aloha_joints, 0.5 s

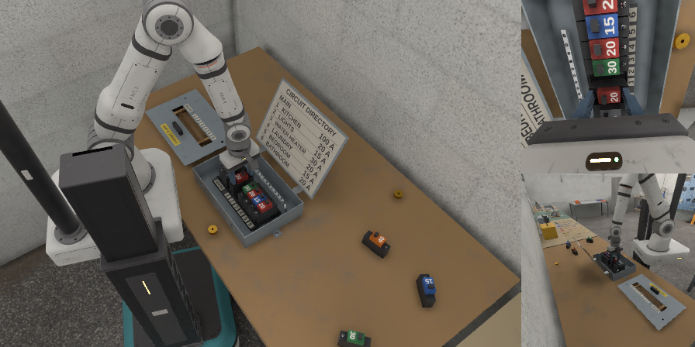R joints 92 26 141 2 13 65, 48 -331 930, 1 0 -100, -36 93 0, 52. Torso joints 593. Base. Camera -789 -221 2019, 60 -12 -79, -23 -97 -2
[1.611, 0.459, 2.454, 0.027, 0.230, 1.139, 0.47, 0.593, 0.000, 0.000, 0.000]

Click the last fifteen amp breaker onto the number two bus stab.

[1.613, 0.294, 2.447, 0.014, 0.403, 0.802, 0.58, 0.593, 0.000, 0.000, -0.001]
